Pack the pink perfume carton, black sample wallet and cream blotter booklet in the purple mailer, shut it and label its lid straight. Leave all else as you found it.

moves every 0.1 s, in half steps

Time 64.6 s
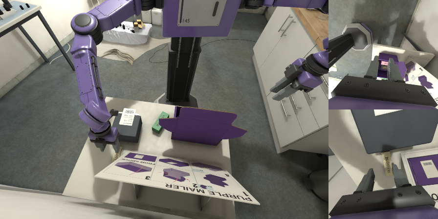C557 R445659300498598480599499489052e430581389 L605610337479598503485500401028e662557406

hold
hold
R502502500
hold
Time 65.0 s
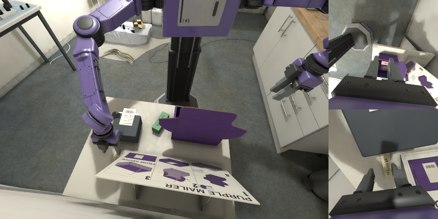C557 R446663299498598479599500489052e431582388 L605610337479598503485500401028e662557406

hold
hold
R503518494
R503534490
R503552486
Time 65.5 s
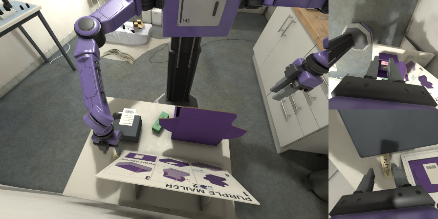C557 R447665299498598479599500489052e432583387 L605610337479598503485500401028e662557406

R503554486
R503540488
hold
hold
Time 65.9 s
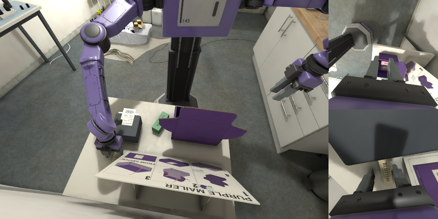C557 R447672297498598480599500489052e436586385 L605610336479598503485500401028e662557406

R500502500500502500474
hold
R500500500
hold
hold
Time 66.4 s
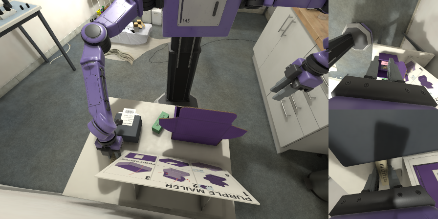C557 R447672297498598479599500488027e436586385 L605610337479598503485500401028e662557406

hold
R500472500500500500497
R500440500e479478512
R500400502e466460519
R501376508e459450526
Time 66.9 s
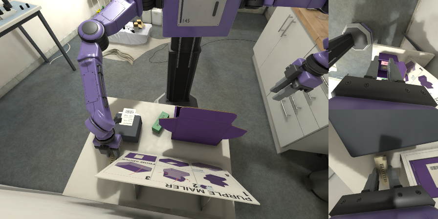C557 R447667297498598479599500488027e434583386 L605610336479598503485500401028e662557406

R505374535e446444537
R514390566e435448556
R533428597e431464570
R554462617
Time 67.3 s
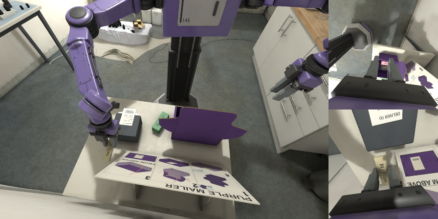C557 R449647304498598479599500488027e424575394 L605610337479598503485500401028e662557405

R579486622502502500500
R598496617
R610500612
R617500605
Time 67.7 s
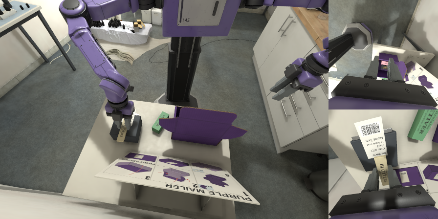C557 R462645322497598479599500487027e418573402 L605610337479598503485500401028e662557405

R623502600e502502496
R628502590500502498500e516508477
R638502569e537510451
R644500545e555504429
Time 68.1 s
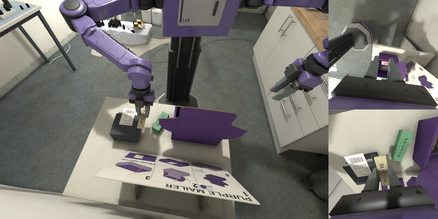C557 R482646336497598479599500487027e420573399 L604610337479598503485500401028e662557405

R651500522502502500500e576508411
R654500506
R657500498
R655500494e616506412
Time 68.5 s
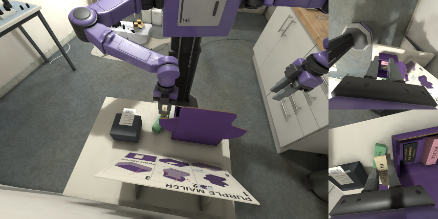C557 R506646339497598480599501486027e433574385 L605610337479598503485500401028e662557406

R655498494e622506423
R647498493498502498500e622504435
R609498496e592502456
R562498498
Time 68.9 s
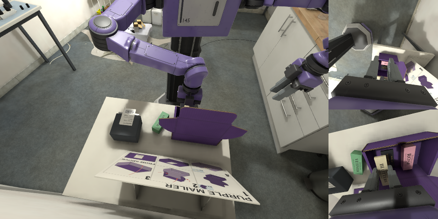C557 R528646338496598480599501485027e452575374 L605610337479598503485500401028e662557406

hold
hold
hold
hold
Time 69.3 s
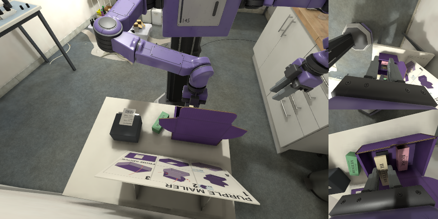C557 R531645338497598479599500485027e454575373 L604610337479598503485500401028e662557406

hold
R499536488
R496572478e512540501
R494602477e518556502
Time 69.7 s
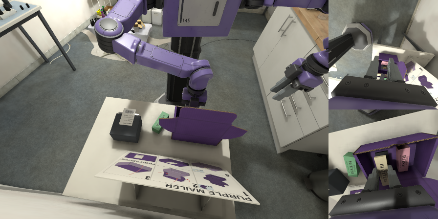C557 R531648337497598479599500484027e455577373 L605610337479598503485500401028e662557406

R495608486500498500500e516560505
R499596494500498500500e516552505
R500576500500498500513
R500548500
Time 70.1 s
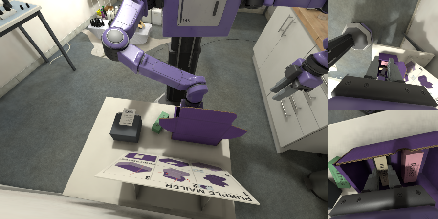C557 R531665334497598480599500485029e458585373 L605610337479598503485500401028e662557405

R498526502
hold
hold
R500500500
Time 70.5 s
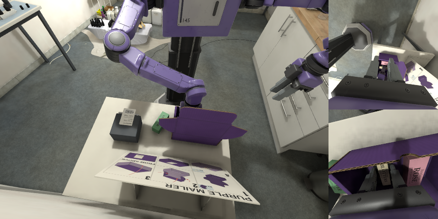C557 R531668335497598480599500485040e458587374 L605610337479598503485500401028e662557405

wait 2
R502472504 L477498492
R501440508e488472497 L451494482
R501400514e480452496 L420492471
R495378516498496498500e470438499 L399488461
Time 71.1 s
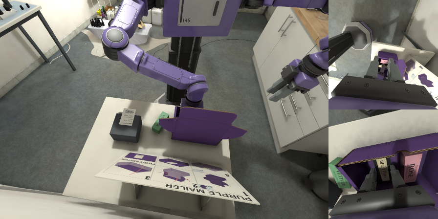C557 R531661336497598479599500486040e457583373 L599609334479598503485500401028e659555401

R481382514494484495500e447442511 L386488449
R465400511493470493497e427458526 L387488438
R451430508489458493500e412480540 L407498419500498500500
R444450503487452491500 L430510403
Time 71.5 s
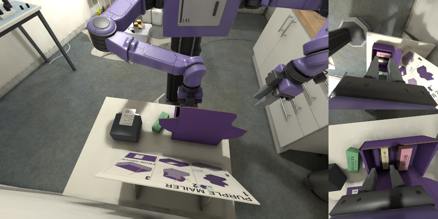C557 R527644337503597476600496498037e447576376 L582608325479598503485500401028e646553389

R442464503487450491500 L449538397e402530433
R442470501487450491500 L463558404e411544444
R442470503487450491500 L476554432498500500500
R444470503485450491497
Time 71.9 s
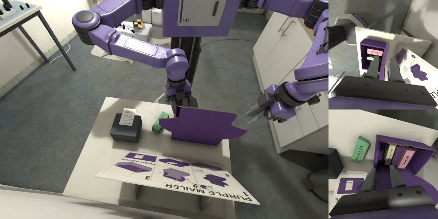C557 R518639338515594471596492525037e432575385 L575614310480598504485501401028e631558380

R444470503485450491500
R443470505485450489500
R443470505485450489500 L502502500
R441470505487450489500
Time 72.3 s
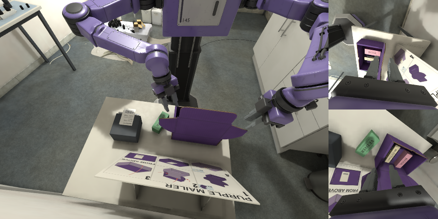C557 R509634338529591470585490551034e421574397 L575616309480598503485500401028e629559379

R442470503485450491500
R442468503485450491497
R441470505485450491500
R441468505485448491496
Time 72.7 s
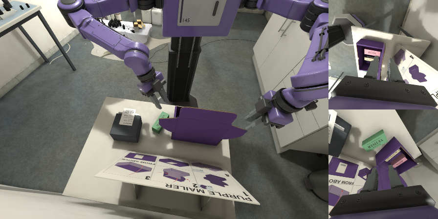C557 R500630339542587472568490573031e414573409 L575616309480598503485500401028e629559379

R444468503485448489500
R448470499485448489500
R455470490485450489500
R464470479485450491500e502506500
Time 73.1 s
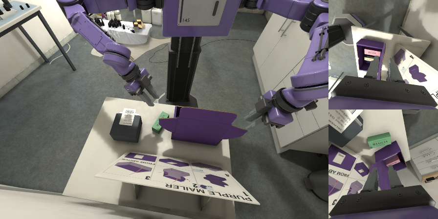C557 R492625339552582478548493588030e411571417 L575616309480598503485500401028e629559379

R478474460485450491500
R493484439487450491497
R514512415489462491500
R529536402492476495500
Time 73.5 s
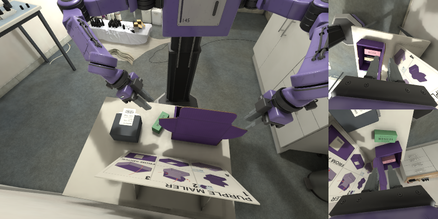C557 R488622333561578488522498597027e414573410 L575616309480598503485500401028e629559379

R529540422496488498500
R520528454
hold
hold
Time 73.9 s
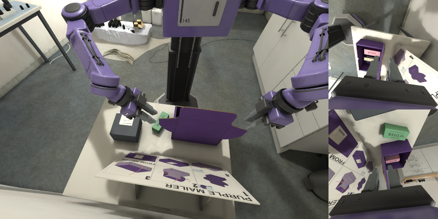C557 R492627321564576491514499599027e419576400 L575616308480598503485500401028e629559379

hold
hold
hold
hold
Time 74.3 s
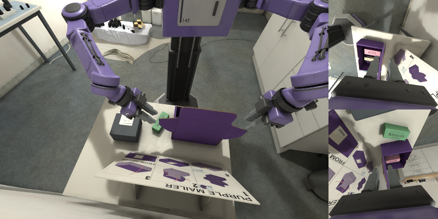C557 R492627321564577491515500599027e419576400 L575616309480598503485500401028e629559379

hold
R514516497 L496522500
R531536493 L492546497
R547554488e525526472 L488568497
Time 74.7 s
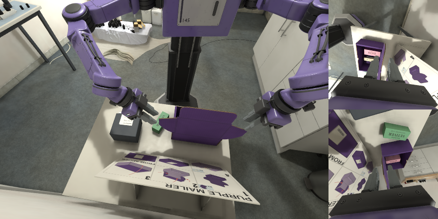C557 R493628321564577491515500599027e420577399 L574617309480598503485500401028e629560378

R551556487e527528470 L488570495
R537542489 L492554497
R520522496
hold
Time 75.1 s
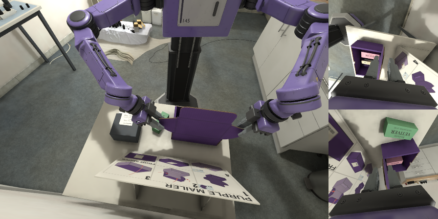C557 R500636319564577491515500599027e424580395 L573628308480598503485500401028e628564378

R502502502500500500473 L498502502500500500472
hold
R502500500500500500500
hold
